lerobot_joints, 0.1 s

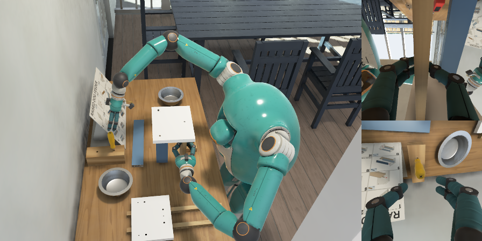R joints 124 57 -125 80 -56 48 128, 618 -224 251, 30 12 -95, 10 98 16, 58, tips 0 -38 145, 12 37 146, -12 37 147. L joints 53 57 -64 117 -19 31 -13, 312 -37 232, -19 -98 -2, 98 -19 3, 11, tips 0 14 145, 12 -14 146, -12 -13 146. Torso joints 474. Base. Camera 619 884 1283, -22 -70 -68, -96 27 4
{"right_j1.pos": 124.1, "right_j2.pos": 56.6, "right_j3.pos": -124.8, "right_j4.pos": 79.6, "right_j5.pos": -55.9, "right_j6.pos": 48.1, "right_j7.pos": 128.5, "right_grip.pos": 46, "right_thumb_x.pos": 0.0, "right_thumb_y.pos": -37.8, "right_thumb_z.pos": 145.3, "right_index_x.pos": 11.5, "right_index_y.pos": 36.5, "right_index_z.pos": 146.2, "right_middle_x.pos": -11.5, "right_middle_y.pos": 37.3, "right_middle_z.pos": 146.7, "left_j1.pos": 53.2, "left_j2.pos": 56.5, "left_j3.pos": -63.9, "left_j4.pos": 117.3, "left_j5.pos": -19.4, "left_j6.pos": 31.4, "left_j7.pos": -13.1, "left_grip.pos": 9, "left_thumb_x.pos": 0.0, "left_thumb_y.pos": 14.3, "left_thumb_z.pos": 144.9, "left_index_x.pos": 11.5, "left_index_y.pos": -14.3, "left_index_z.pos": 146.3, "left_middle_x.pos": -11.5, "left_middle_y.pos": -13.5, "left_middle_z.pos": 146.4, "t1.pos": 473.9, "forward.pos": 0.0, "left.pos": 0.0, "turn_left.pos": 0.0}

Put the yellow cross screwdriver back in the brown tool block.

{"right_j1.pos": 122.1, "right_j2.pos": 51.2, "right_j3.pos": -124.3, "right_j4.pos": 70.7, "right_j5.pos": -51.6, "right_j6.pos": 56.1, "right_j7.pos": 130.3, "right_grip.pos": 40, "right_thumb_x.pos": 0.0, "right_thumb_y.pos": -33.4, "right_thumb_z.pos": 144.8, "right_index_x.pos": 11.5, "right_index_y.pos": 33.4, "right_index_z.pos": 146.1, "right_middle_x.pos": -11.5, "right_middle_y.pos": 32.9, "right_middle_z.pos": 146.2, "left_j1.pos": 53.2, "left_j2.pos": 56.6, "left_j3.pos": -63.9, "left_j4.pos": 117.3, "left_j5.pos": -19.5, "left_j6.pos": 31.4, "left_j7.pos": -13.1, "left_grip.pos": 0, "left_thumb_x.pos": 0.0, "left_thumb_y.pos": -22.0, "left_thumb_z.pos": 121.3, "left_index_x.pos": 11.5, "left_index_y.pos": 15.8, "left_index_z.pos": 130.0, "left_middle_x.pos": -11.5, "left_middle_y.pos": 14.5, "left_middle_z.pos": 132.3, "t1.pos": 473.9, "forward.pos": -0.1, "left.pos": 0.0, "turn_left.pos": 0.0}
